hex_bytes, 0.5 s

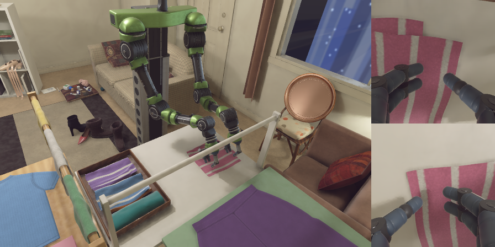R 182 945 920, 1 100 -2, -53 2 85, 28, tips 0 -23 146, 12 22 147, -12 22 146. L 318 946 1010, 2 100 -1, 61 -2 -79, 27, tips 0 23 145, 12 -22 147, -12 -22 146. Base. Camera 1004, 3 59 80, 100 -5 0

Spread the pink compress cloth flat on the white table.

8017A98037E97FF800C7A80080080080080080080080080080485D80181C7F7800C85800800800800800800800800800800800800
